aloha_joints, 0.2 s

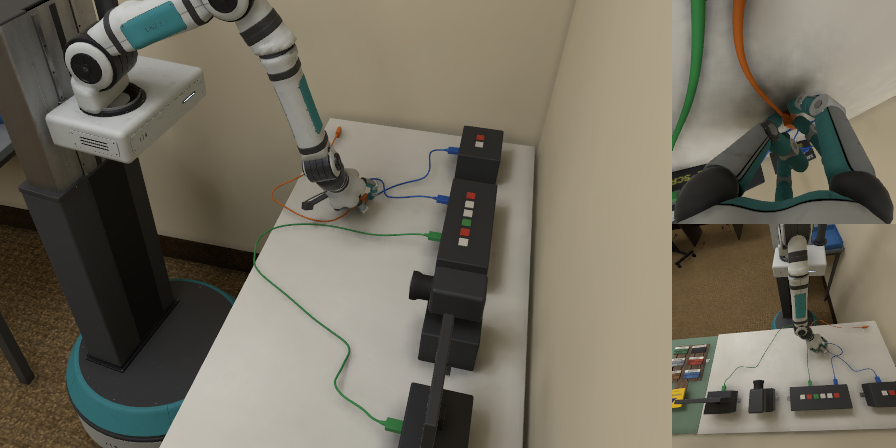R joints -8 55 107 -94 -33 33, 570 213 19, 15 57 -81, 21 78 59, 40, tips 0 28 100, 20 -6 147, 12 17 147, -20 28 147, -10 -3 147. Torso joints 757. Base. Camera 970 -944 1012, -28 70 -66, 93 37 0
[-0.146, 0.960, 1.859, -1.643, -0.575, 0.570, 0.25, 0.000, 0.028, 0.100, 0.020, -0.006, 0.147, 0.012, 0.017, 0.147, -0.020, 0.028, 0.147, -0.010, -0.003, 0.147, 0.757, 0.000, 0.000, 0.000]

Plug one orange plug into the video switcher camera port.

[-0.142, 0.964, 1.847, -1.659, -0.577, 0.584, 0.25, 0.000, 0.028, 0.100, 0.019, -0.006, 0.147, 0.012, 0.017, 0.147, -0.020, 0.027, 0.147, -0.009, -0.003, 0.147, 0.757, 0.000, 0.000, 0.000]
